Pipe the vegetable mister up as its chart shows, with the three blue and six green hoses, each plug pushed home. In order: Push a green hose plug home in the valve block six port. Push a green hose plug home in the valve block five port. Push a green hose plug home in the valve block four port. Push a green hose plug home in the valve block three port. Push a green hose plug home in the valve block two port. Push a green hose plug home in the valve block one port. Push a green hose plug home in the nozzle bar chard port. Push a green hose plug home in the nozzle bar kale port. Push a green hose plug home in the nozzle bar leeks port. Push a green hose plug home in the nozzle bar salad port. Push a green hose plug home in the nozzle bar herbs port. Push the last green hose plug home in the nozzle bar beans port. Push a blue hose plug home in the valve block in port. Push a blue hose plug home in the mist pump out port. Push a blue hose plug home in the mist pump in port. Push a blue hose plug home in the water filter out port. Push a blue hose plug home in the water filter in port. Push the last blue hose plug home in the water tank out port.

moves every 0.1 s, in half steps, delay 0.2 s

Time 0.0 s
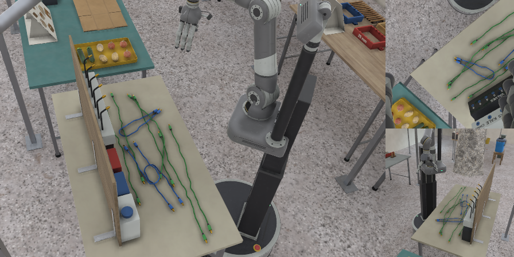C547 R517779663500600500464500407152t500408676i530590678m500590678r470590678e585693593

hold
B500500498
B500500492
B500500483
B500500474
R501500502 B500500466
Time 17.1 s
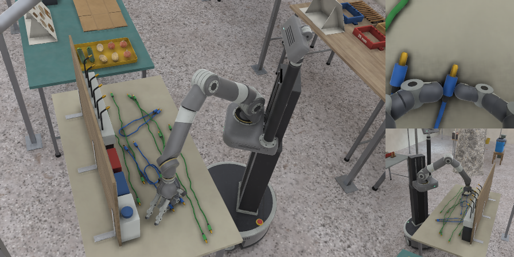C547 R505914497509597476434488426013t500479656i530625657m500516660r470625657e534774569

Rt500505498i500497503m500490494r500497503
Rt500512494i500493506m500479486r500493506
Rt500517491i500493506m500472480r500493506
Ri500492506m500474482r500492506
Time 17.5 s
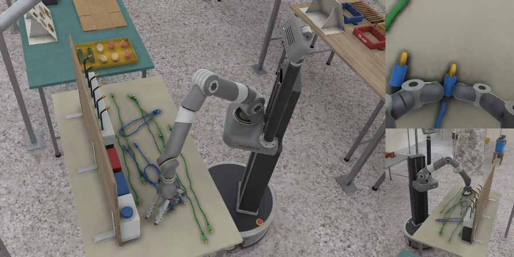C547 R505914497509597476434488426008t500481656i530624658m500512659r470624658e534774569

Rt500517492i500492506m500472481r500492506
Ri500492506r500492506
Rt500517491i500492505m500472480r500492505
Ri500492505r500492505
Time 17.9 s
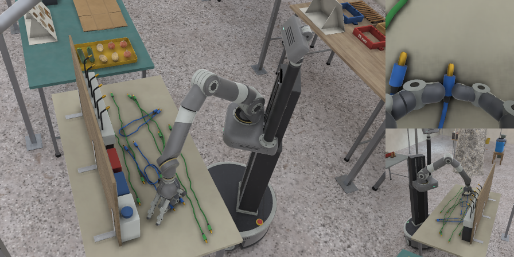C547 R505914497509597476434488426007t500482656i530614666m500512660r470614666e534774570

Ri500492505r500492505
Ri500492505r500492505
Ri500493504r500492505
hold
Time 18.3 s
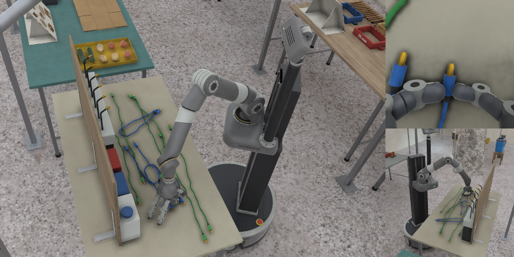C547 R505914497509597476435487426007t500482656i530604672m500512660r470608670e534774570

hold
hold
R500500500
R500490500i500498500r500494503
R503480498
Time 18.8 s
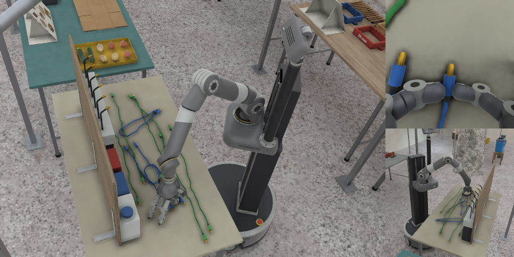C547 R505914497508597475435486426007t500482656i530599675m500512660r470606671e534774570

R506472488t500515492i500497501m500473481r500495502
R505476486t500512494i500494502m500477485r500494503
R502488493t500509496i500492503m500482489r500492504
Rt500507497i500495502m500486492
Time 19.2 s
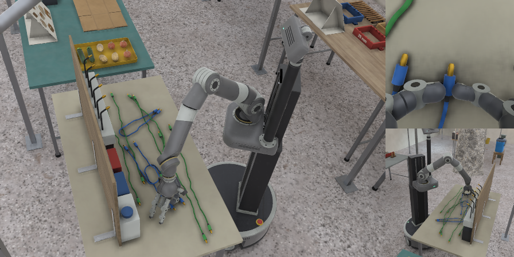C547 R505911496509597475434487426007t500482656i530596675m500512660r470600674e536772570

Ri500500501r500497501
Ri500503499
R505496486500504500500
R512488466501508502500
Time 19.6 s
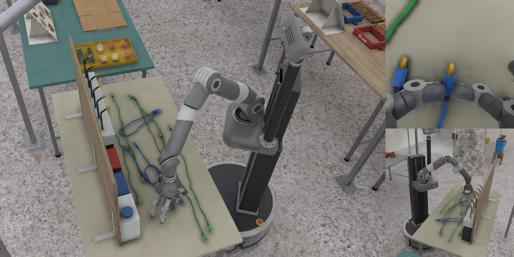C547 R505909495509597476434487426007t500482657i530590678m500512660r470592678e537772570

R518486448501512502500t500508496i500502499m500485490r500502499
R521490439501516502500t500510495m500482488
R521496436502518503500t500512494m500479486
R523500432502520503500t500514492m500477483
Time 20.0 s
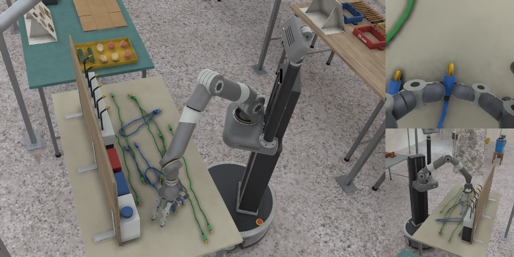C547 R508907488507597476430487429007t500482657i530593677m500512660r470593677e540771565

R525500433501520502500t500515491i500501500m500474481
R521500436501520502500t500517490m500471479
R521498436501520502500
R523498432501518504500t500519490m500470478
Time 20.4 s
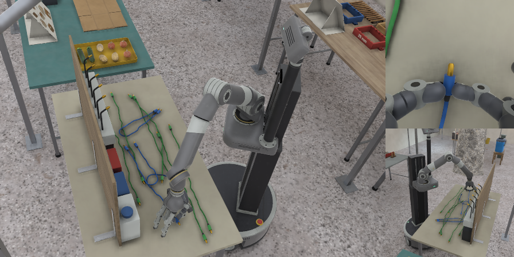C547 R513907473503597477421488440007t500482656i530594676m500512660r470594677e547774554

R521502436502516503500
R521504441501516502500
R516508452500512503500
R512512460500506503500
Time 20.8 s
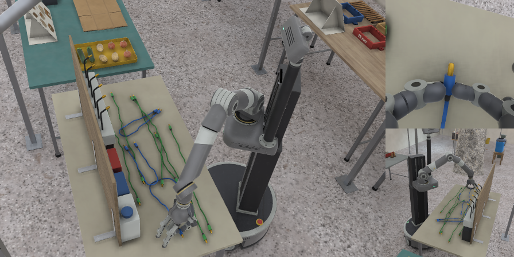C547 R517907459498598478413488452006t500483657i530595676m500513661r470594677e555779543

R511518469t500516489i500499500m500470478
R508520474t500513492i500496501m500475483r500497501
R507518480t500510494i500494502m500480487r500494502
R506512485t500508496i500497501m500484490r500496502
